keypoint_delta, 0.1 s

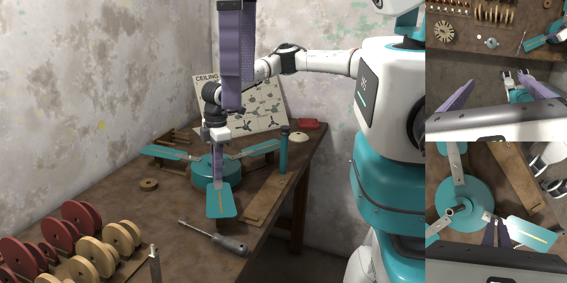R -3 536 940, -1 100 0, 33 0 -94, 9. L 35 133 489, 0 100 0, 22 0 98, 128. Base. Camera 626, -1 41 91, 100 3 0

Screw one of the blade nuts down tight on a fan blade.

R502501501513500491487500506 L500500500 B500500500
